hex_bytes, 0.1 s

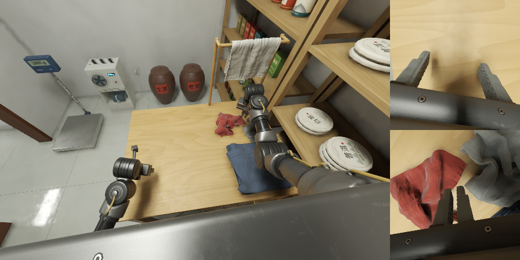R 297 648 574, 10 98 17, 88 -1 -47, 8. L -257 700 258, -6 94 33, 99 9 -9, 78. Base. Head -9 54. Camera 1553, 0 81 58, 100 0 0

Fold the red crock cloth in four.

8107FA8327FF7C7761DBD8008008008008008004AF800800800800800
